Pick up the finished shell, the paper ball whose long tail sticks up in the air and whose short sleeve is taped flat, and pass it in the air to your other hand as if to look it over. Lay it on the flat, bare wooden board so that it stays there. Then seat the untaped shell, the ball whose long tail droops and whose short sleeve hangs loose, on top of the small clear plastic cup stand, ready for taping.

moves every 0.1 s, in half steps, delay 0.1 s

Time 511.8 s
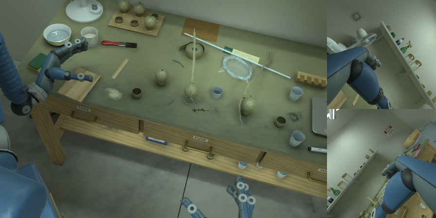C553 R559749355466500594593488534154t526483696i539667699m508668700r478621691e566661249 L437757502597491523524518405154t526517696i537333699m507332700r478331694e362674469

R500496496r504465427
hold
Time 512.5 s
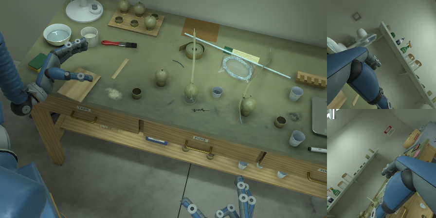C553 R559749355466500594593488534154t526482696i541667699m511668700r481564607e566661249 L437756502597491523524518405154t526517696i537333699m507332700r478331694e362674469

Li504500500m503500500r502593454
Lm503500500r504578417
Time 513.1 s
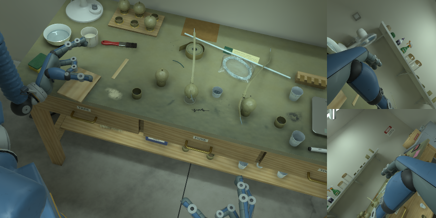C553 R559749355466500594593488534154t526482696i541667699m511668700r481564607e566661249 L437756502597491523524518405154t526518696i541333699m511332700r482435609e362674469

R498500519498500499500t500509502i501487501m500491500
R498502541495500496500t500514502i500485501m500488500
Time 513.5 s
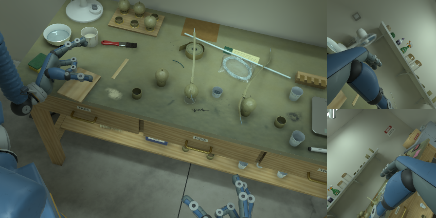C553 R559749357466501594593488534142t526489698i542654700m511660700r481564607e566661251 L437756502597491523524518405154t526518696i541333699m511332700r482436607e362674469

R499512617483502490500i500489500m500488500
R500512635482502487500t500500498i500490500m500488500e466480612
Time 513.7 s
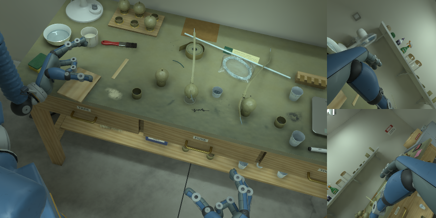C553 R559750364466504594593487534128t527498700i542649700m511653700r481564607e565661256 L437757502597491523524518405154t526518696i541333699m511332700r482436607e362674469

R501514647478504485500t500504498m500495500
R501514651478504485500t500510500m500495500
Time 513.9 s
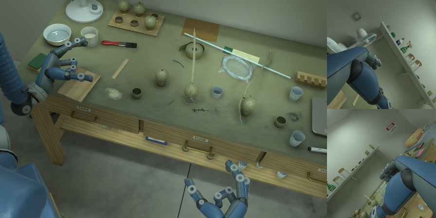C553 R559752374466509594593485535119t527498698i542642700m511644700r481564607e563659263 L437757502597491523524518405154t526518696i541333699m511332700r482436607e362674469

R500514653476506484500t500507500i500501500m501500500
R498514652476506486500t500505501i500496500m500494500r500500498
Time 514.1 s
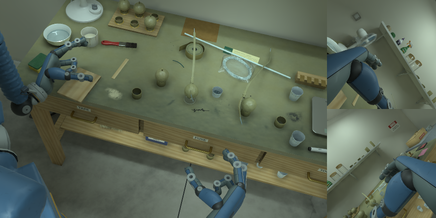C553 R559754386467515593592483535112t527503698i542640700m511642700r481564607e560658272 L437757502597491523524518405154t526518696i541333699m511332700r482436607e362674469

R497514654476506484500t500502500i500499500m500498500r501500500e432482623
R497514654476506484500t500505500i500498500m500498500r500500499e427488625
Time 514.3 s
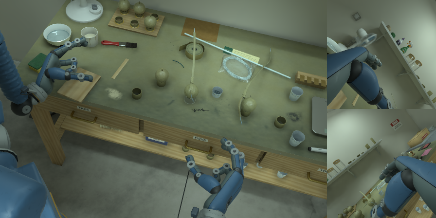C553 R559756398468522592592482536108t527507698i542640700m511641700r481564606e556657280 L437757502597491523524518405154t526518696i541333699m511332700r482436607e362674469

R499514655476506484500t500514500i500494500m500495499r500501496e421494624
R499514655478506485500t500499500i500501500m500501500r500500501e418500620 L500496496
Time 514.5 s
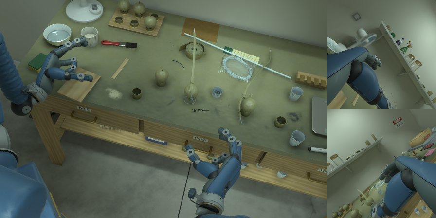C553 R559757410469528591591481536104t527509698i542638700m511639700r482564606e551656289 L437756502597491523525518405154t526518696i541333699m511332700r482436607e362674469

R499512655478506485500t500497499i500503500r500500502
R497512654478506485500e429520603
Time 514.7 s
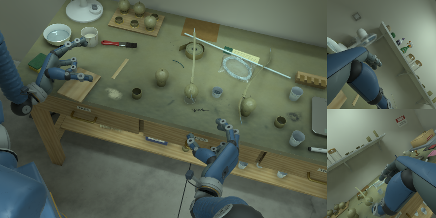C553 R560759422471534589591480537094t527516699i542635700m511636699r482565604e546655297 L437757502597491523524518405154t526518696i541333699m511332700r482436607e363674469

R497512656476506484500e443532590
R497514656476506484500e461550577
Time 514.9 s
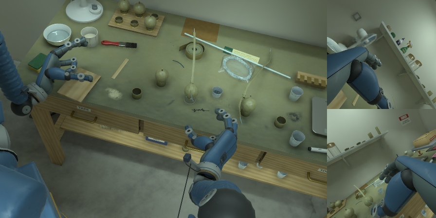C553 R560761434473540587590478538103t527510698i542639700m511639700r482565606e541656305 L437757502597491523525518405154t526518696i541333699m511332700r482436607e363674469

R497518654477506483500e473568571
R497524649479506483500e477586571
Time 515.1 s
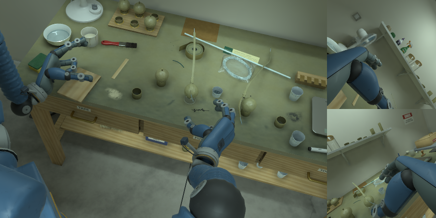C553 R560763446475546585589477539104t527510698i542639700m511639700r482565606e538659310 L437756502597491523525518405154t526518696i541333699m511332700r482436607e363674469

R493538641481506484500e477602571
R491548626484506488500e476616573
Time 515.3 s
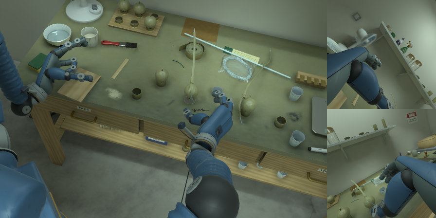C553 R560765458477553582588476540104t527510698i542639700m511639700r482565606e537664314 L437757502597491523525518405154t526518696i541333699m511332700r482436607e363674469

R486558604487506489500e480624566
R485560582491506491500e483622554
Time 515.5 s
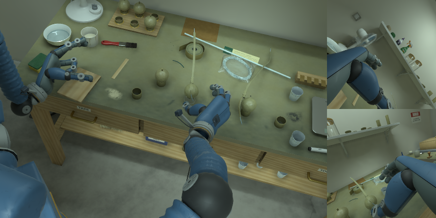C553 R559769469479558579588476541104t527510698i542639700m511639700r482565606e536672319 L437757502597491523524518405154t526518696i541333699m511332700r482436607e363673469

R486554558e487610540
R491544538498504495500e490594531
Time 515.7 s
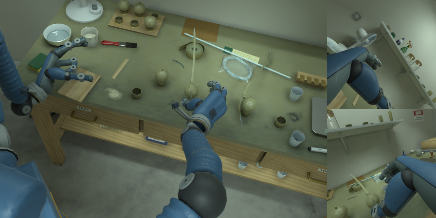C553 R558774476481561577588475541104t527510698i542639700m511639700r482565606e535680322 L437757502597491523524518405154t526518696i541333699m511332700r482436607e363673469

R495528520e493568519
hold
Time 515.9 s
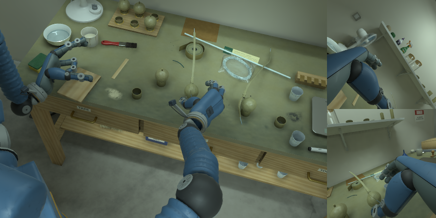C553 R557779480482562576588475541104t527510698i542639700m511639700r482565606e535686324 L437757502597491523524518405154t526518696i541333699m511332700r482436607e363673469

hold
hold
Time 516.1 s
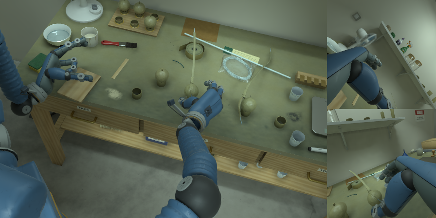C553 R557780482483562576588474540104t527510698i542639700m511639700r482565606e535689325 L437756502597491523524518405154t526518696i541333699m511332700r482436607e363673469

hold
hold
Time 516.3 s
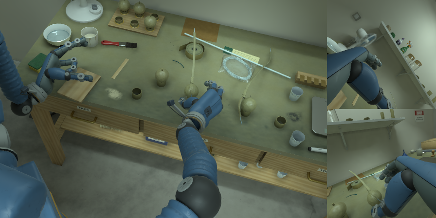C553 R557781482483562577588474540104t527510698i542639700m511639700r482565606e535690325 L437756502597491523524518405154t526518696i541333699m511332700r482436607e362674469

hold
hold
R501494494
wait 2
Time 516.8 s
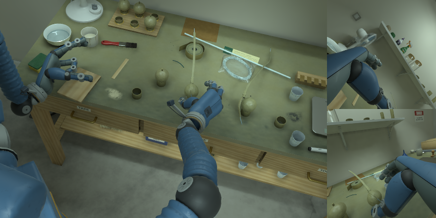C553 R557781482484562577588474540104t527510698i542639700m511639700r482565606e535690325 L437757502597491523524518405154t526518696i541333699m511332700r482436607e362674469

hold
R498496495
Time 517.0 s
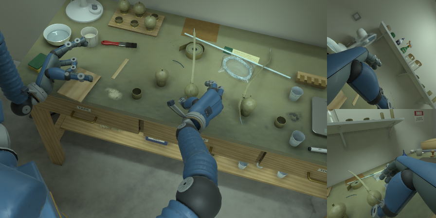C553 R558780482484562577588474540104t527510698i542639700m511639700r482565606e535690325 L437757502597491523524518405154t526518696i541333699m511332700r482436607e362674469

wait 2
R497508507t500504501i500499500m500498500e489536513
R494520522t500507501i500496500m500495500e487562518
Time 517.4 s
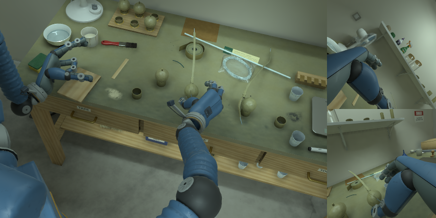C553 R557780482484562577588474540104t527510698i542639700m511639700r482565606e535690325 L437757502597491523524518405154t526518696i541333699m511332700r482436607e362674469

R488538539t500506500e483600527
R487548551i500495500m500495500e472622531 Le496506500
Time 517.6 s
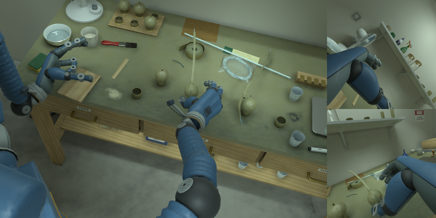C553 R557782484483562576588474540096t527515698i542637700m511636700r482565606e535692325 L437756502597491523524518405154t526518696i541333699m511332700r482436607e363674469

R488550554501502498500t500503500i500495500m500495500e461630535
R488546548t499504500i500495500m500495500e456624532
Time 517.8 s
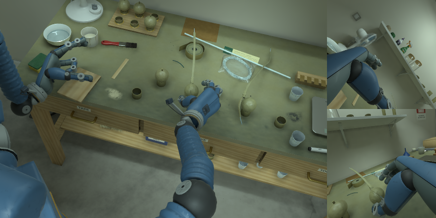C553 R556786488483563576588474541092t527517698i542634700m511633700r482565606e534699327 L437756502597491523524518405154t526518696i541333699m511332700r482436607e362673469

R489534537i500495500m500495500e455604529
R495524524t500504500i500495500m500495500e458584522
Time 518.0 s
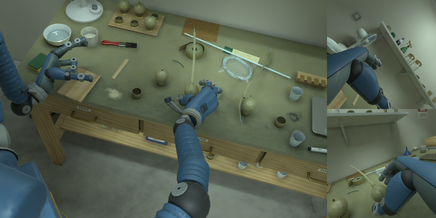C553 R555790492483563576587474541086t526519698i542631700m511630700r482565606e532707329 L437757502597491523524518405154t526518696i541333699m511332700r482436607e362673469

R497514512t500504500i500495500m500495500e466562519
Rt500504500i500495500m500495500e473542514
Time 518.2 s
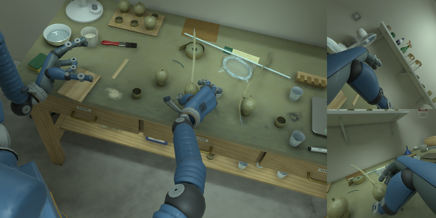C553 R555792495483563576588474541081t526521698i542628700m511627700r482565606e530713330 L437757502597491523524518405154t526518696i541333699m511332700r482436607e362673469

Rt500504500i500495500m500495500
Rt500504500i500495500m500495500
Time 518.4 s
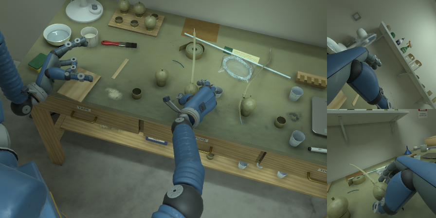C553 R555793495484563576588474540075t526523698i542625700m511624700r482565606e529715330 L437756502597491523524518405154t526518696i541333699m511332700r482436607e362673469

Rt500504500i500495500m500495500
Rt500504500i500495500m500495500
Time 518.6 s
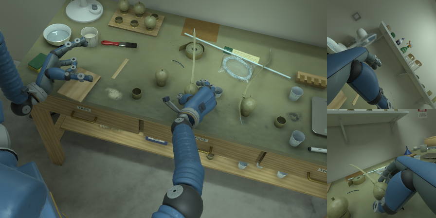C553 R555793495484562577588473540070t527526698i542622700m511621700r482565606e529716330 L437756502597491523524518405154t526518696i541333699m511332700r482436607e362674469

Rt500504500i500495500m500495500
Rt500504500i500495500m500499500
